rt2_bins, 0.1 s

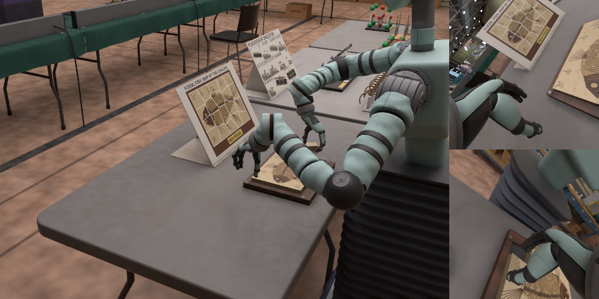R 351 -20 76, 14 -1 -99, -93 35 -13, 50, tips 13 8 105, 18 70 105, 4 72 106. L 450 303 102, 0 -1 -100, -94 34 0, 55, tips 12 -5 104, 18 -73 106, 3 -73 105. Base. Camera -55 1443 771, 41 -80 -44, -88 -47 2

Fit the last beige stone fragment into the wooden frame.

0 133 113 128 129 134 110 93 128 126 128 128 130 128 127 129 128 128 128 128 128 128 128 80 128 128 128 128 128 128 128 128 128 128 128 128
